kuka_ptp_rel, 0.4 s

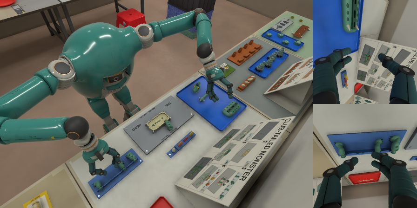R joints 95 96 -53 121 88 -76 -38, 520 -295 77, 35 7 -93, -2 100 7, 31, tips 0 -24 145, 12 23 147, -12 23 146. L joints 99 97 -61 122 -118 53 67, 614 289 132, 76 -12 -64, 65 10 75, 64, tips 0 41 145, 12 -40 146, -12 -40 146. Torso joints 332. Base. Camera 795 -324 777, -44 42 -79, 67 74 3

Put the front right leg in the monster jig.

R: PTP_REL {A1 -9.08, A2 12.07, A3 -2.17, A4 2.81, A5 -4.86, A6 17.98, A7 -5.58}
L: PTP_REL {A1 -0.01, A2 -0.06, A3 -0.01, A4 -0.08, A5 0.00, A6 -0.01, A7 -0.04}
L: GRIP(64.0)
